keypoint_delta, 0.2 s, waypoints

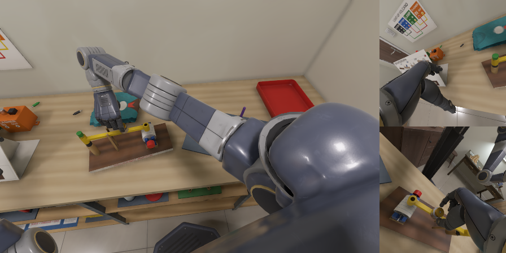R -255 502 381, -1 100 1, 30 2 -95, 18, tips 11 23 125, 19 68 126, 6 44 70, -10 40 63, -22 40 56. L -525 416 214, 0 100 0, 57 0 -82, 96, tips 15 12 123, 21 -106 124, 4 -106 125, -13 -107 122, -28 -104 102. Base. Camera 675, 0 80 60, 100 0 0

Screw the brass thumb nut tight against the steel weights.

R500500500502500491496500509t486507500i512493500m500500500r500500500l500500500 L500500500 B500500500
